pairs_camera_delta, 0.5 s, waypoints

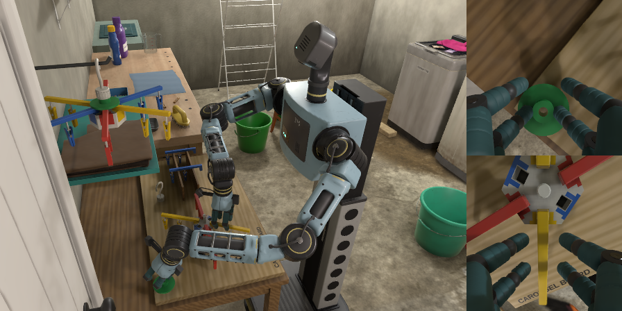R -34 225 1214, 0 83 56, 22 -55 81, 30, tips 19 -23 131, 19 23 131, -19 23 131, -19 -23 131. L -220 363 1074, -35 63 69, 57 -44 70, 33, tips 19 25 131, 19 -24 131, -19 -20 133, -19 18 133. Base. Camera 1750, 1 -84 -54

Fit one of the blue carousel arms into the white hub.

R: position x=-39 y=-83 z=+53 rotation rx=-0.7 ry=+33.1 rz=+21.7 grip=+5 thumb thumb_x=+0 thumb_y=-2 thumb_z=+0 index index_x=+0 index_y=+3 index_z=+0 middle middle_x=+0 middle_y=+4 middle_z=+0 ring ring_x=+0 ring_y=-2 ring_z=+0 | L: position x=+0 y=+0 z=+0 rotation rx=+0.3 ry=-0.1 rz=+0.7 thumb thumb_x=+0 thumb_y=+0 thumb_z=+0 index index_x=+0 index_y=+0 index_z=+0 middle middle_x=+0 middle_y=+8 middle_z=-2 ring ring_x=+0 ring_y=-8 ring_z=-3 | base forward=+0 left=+0 turn_left=+0.0
